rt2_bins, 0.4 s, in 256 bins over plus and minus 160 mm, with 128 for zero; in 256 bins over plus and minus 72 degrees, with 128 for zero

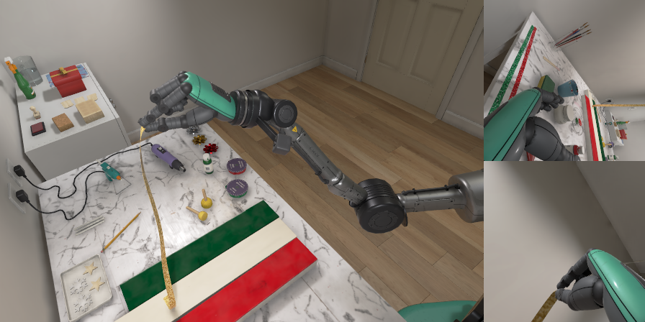R 695 -576 1323, 93 -27 -26, 24 -8 97, 0, tips 14 40 125, 17 52 126, 6 44 68, -10 41 61, -21 40 55. L 497 90 908, 0 -100 6, -93 2 37, 96, tips 15 12 123, 21 -106 124, 4 -106 125, -13 -107 122, -28 -104 102. Camera 762 -170 1583, -35 -64 -68, -84 54 -8

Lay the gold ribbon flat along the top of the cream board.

0 75 121 93 129 136 130 255 128 128 128 128 128 128 128 128 128 128 128 128 128 128 128 128 128 128 128 128 128 0 128 128 128 128 128 128 128 128 128 128 128 128 128 128 128
